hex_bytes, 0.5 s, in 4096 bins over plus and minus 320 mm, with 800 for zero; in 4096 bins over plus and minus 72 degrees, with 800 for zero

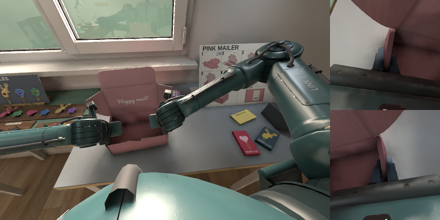R -11 394 324, -12 81 57, 98 0 21, 11. L -218 405 288, -13 79 60, 98 0 21, 9. Base. Head -15 45. Camera 431, 0 71 71, 100 0 0

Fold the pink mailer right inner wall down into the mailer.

8078017FF801821801ECD800800800800800800F10800800800800800
